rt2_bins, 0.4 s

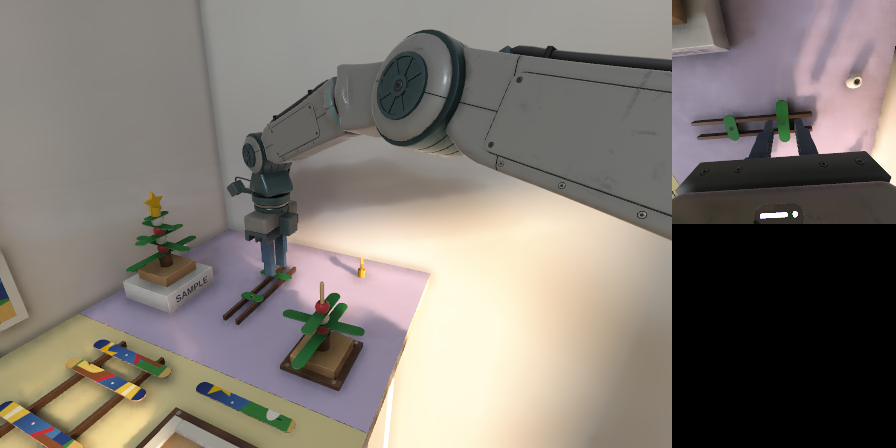R 765 100 34, 0 1 -100, 62 -78 0, 29. Camera 167 274 392, 81 -42 -40, -46 -89 1

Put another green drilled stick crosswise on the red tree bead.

0 128 128 120 128 128 128 187
